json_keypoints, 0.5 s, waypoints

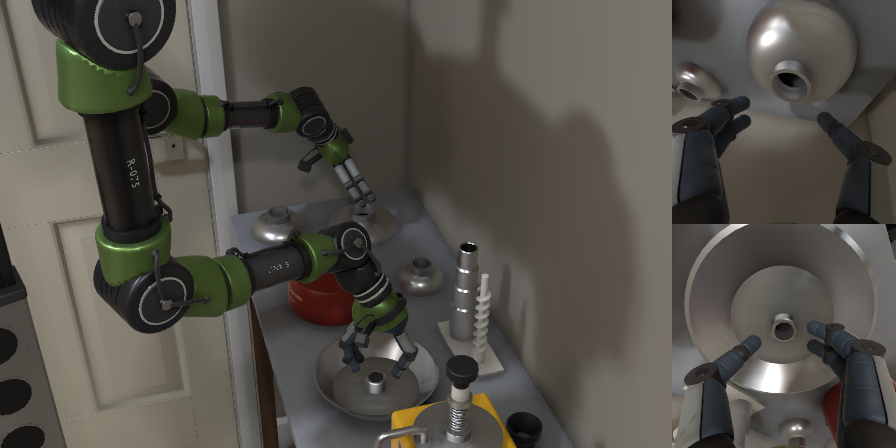R 436 -217 54, -3 3 -100, -64 77 5, 50, tips 0 -34 145, 12 33 147, -12 33 147. L 677 211 92, 37 -38 -85, 42 88 -21, 74, tips 0 46 146, 12 -45 147, -12 -45 147. Camera -176 -1160 1101, 41 72 -56, 86 -51 -2
{"right": {"points": [439.8, -221.0, 174.2, 458.5, -244.0, 52.6, 413.4, -190.1, 55.9], "thumb": [0.0, -34.4, 145.3], "index": [11.5, 33.1, 146.8], "middle": [-11.5, 33.1, 146.8]}, "left": {"points": [631.7, 255.9, 193.3, 696.2, 252.2, 81.9, 656.9, 169.5, 101.2], "thumb": [0.0, 45.9, 145.7], "index": [11.5, -44.8, 146.8], "middle": [-11.5, -44.8, 146.8]}}

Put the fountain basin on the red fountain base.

{"right": {"points": [439.8, -221.6, 147.1, 452.7, -237.7, 26.1, 419.3, -197.8, 28.4], "thumb": [0.0, -25.0, 145.3], "index": [11.5, 22.9, 146.9], "middle": [-11.5, 22.9, 146.9]}, "left": {"points": [631.8, 256.0, 193.3, 696.4, 252.3, 81.8, 657.0, 169.4, 101.2], "thumb": [0.0, 46.2, 145.7], "index": [11.5, -44.6, 147.1], "middle": [-11.5, -44.6, 147.1]}}
